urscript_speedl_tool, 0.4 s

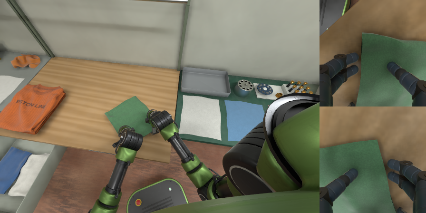R -47 773 373, -13 99 5, 42 10 -90, 48, tips 0 -33 146, 12 32 147, -12 32 147. L -160 775 292, 0 99 13, -64 -10 77, 47, tips 0 33 146, 12 -31 147, -12 -31 147. Base. Head -20 56. Camera 1602, 0 83 56, 100 0 0

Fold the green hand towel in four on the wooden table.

speedl(in_tool([0.000, 0.001, 0.007, 0.01, 0.01, 0.00]), a=5) # right
rq_move(157) # right
set_thumb([0.000, 0.000, 0.000]) # right
set_index([0.000, 0.000, 0.000]) # right
set_middle([0.000, 0.000, 0.000]) # right
speedl(in_tool([-0.001, 0.001, 0.007, 0.00, 0.00, 0.00]), a=5) # left
rq_move(161) # left
set_thumb([0.000, 0.000, 0.000]) # left
set_index([0.000, 0.000, 0.000]) # left
set_middle([0.000, 0.000, 0.000]) # left
set_base([0.000, 0.000, 0.000])
set_head([0.00, 0.00])
